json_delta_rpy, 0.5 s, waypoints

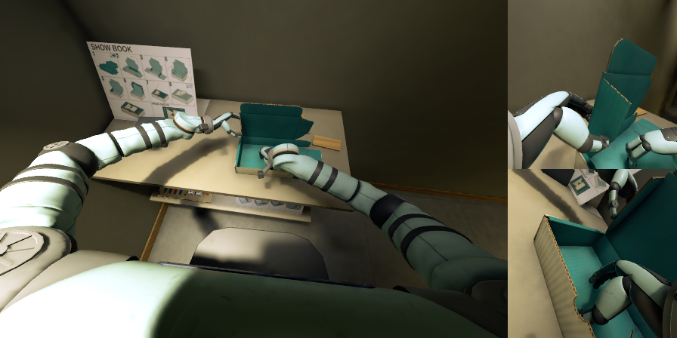R 453 -1 14, 0 0 -100, 90 44 0, 48, tips 11 8 104, 17 70 105, 3 68 105. L 531 95 114, -17 -82 -54, -94 30 -18, 35, tips 12 -14 104, 18 -60 106, 3 -62 105. Base. Head 6 56. Camera 107 8 602, 47 5 -88, 10 -100 -1

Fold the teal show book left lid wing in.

{"right": {"position": {"x": -0.9, "y": -0.9, "z": -12.5}, "rotation": {"roll": -0.2, "pitch": 0.4, "yaw": -0.2}, "grip": 0.59, "thumb": {"thumb_x": 1.1, "thumb_y": 1.0, "thumb_z": 0.4}, "index": {"index_x": 0.1, "index_y": -0.8, "index_z": 0.4}, "middle": {"middle_x": 0.1, "middle_y": 1.9, "middle_z": 0.7}}, "left": {"position": {"x": 2.4, "y": -17.4, "z": 0.0}, "rotation": {"roll": 0.1, "pitch": 0.2, "yaw": 0.0}, "grip": 0.14, "thumb": {"thumb_x": 1.1, "thumb_y": -8.6, "thumb_z": -0.9}, "index": {"index_x": -0.1, "index_y": 6.4, "index_z": -1.7}, "middle": {"middle_x": 0.0, "middle_y": 4.6, "middle_z": -1.0}}, "base": {"forward": 0.1, "left": -0.1, "turn_left": 0.0}, "head": {"pan": -0.5, "tilt": -0.2}}
